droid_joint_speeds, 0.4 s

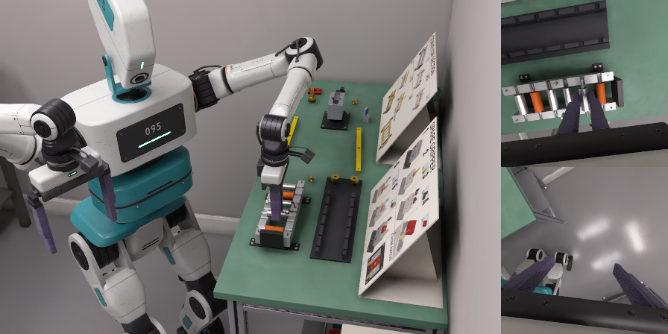R joints -11 135 33 94 -44 99 -154, 382 -336 1145, 0 0 -100, 0 -100 0, 128. L joints 118 39 -113 109 -71 79 -81, 425 168 924, 0 0 -100, 57 -82 0, 18. Torso joints 299. Base. Camera 1356 -710 1956, -63 53 -57, 67 74 -5

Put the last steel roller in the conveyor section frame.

[0.00, 0.00, 0.00, 0.00, 0.00, 0.00, 0.00, 0.00, -0.06, 0.00, -0.03, 0.01, -0.06, -0.05, 0.01, 1.00, 0.000, 0.000, 0.000, 0.000]
